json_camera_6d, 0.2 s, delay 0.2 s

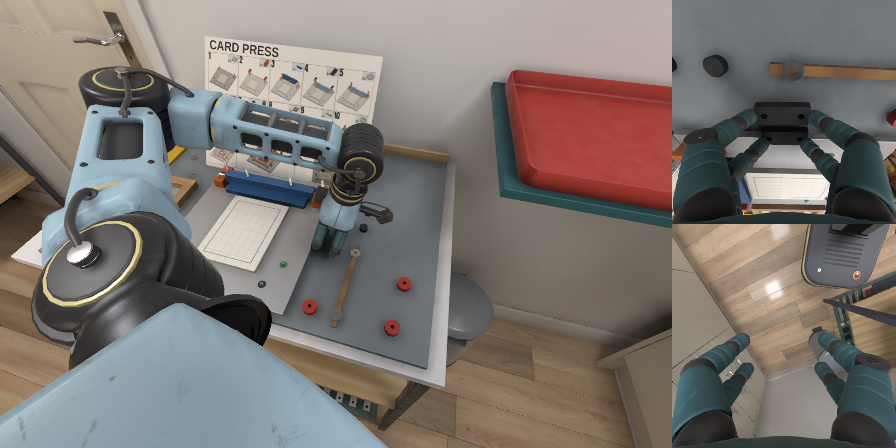R 429 335 213, 0 64 77, -77 -49 41, 70, tips 19 -43 131, 19 43 131, -19 43 131, -19 -43 131. L -14 26 610, -23 58 78, -25 74 -62, 51, tips 18 32 131, 19 -35 131, -19 -25 131, -19 27 131. Base. Head 47 50. Camera 531, 0 -64 -77
{"right": {"position": [0.429, 0.335, 0.213], "rotation": [-0.636, 0.589, -0.498, -0.771, -0.490, 0.406], "gripper": 0.070, "thumb": [0.019, -0.043, 0.131], "index": [0.019, 0.043, 0.131], "middle": [-0.019, 0.043, 0.131], "ring": [-0.019, -0.043, 0.131]}, "left": {"position": [-0.014, 0.026, 0.610], "rotation": [0.941, 0.337, 0.027, -0.248, 0.743, -0.622], "gripper": 0.051, "thumb": [0.018, 0.032, 0.131], "index": [0.019, -0.035, 0.131], "middle": [-0.019, -0.025, 0.131], "ring": [-0.019, 0.027, 0.131]}, "base": [0.000, 0.000, 0.000], "head": [0.818, 0.872]}

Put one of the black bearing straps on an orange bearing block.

{"right": {"position": [0.429, 0.335, 0.213], "rotation": [-0.636, 0.589, -0.498, -0.771, -0.490, 0.406], "gripper": 0.070, "thumb": [0.019, -0.043, 0.131], "index": [0.019, 0.043, 0.131], "middle": [-0.019, 0.043, 0.131], "ring": [-0.019, -0.043, 0.131]}, "left": {"position": [-0.038, -0.072, 0.622], "rotation": [0.934, 0.358, 0.016, -0.273, 0.738, -0.617], "gripper": 0.036, "thumb": [0.018, 0.022, 0.129], "index": [0.019, -0.016, 0.128], "middle": [-0.019, -0.008, 0.126], "ring": [-0.019, 0.009, 0.126]}, "base": [0.000, 0.000, 0.000], "head": [0.817, 0.872]}
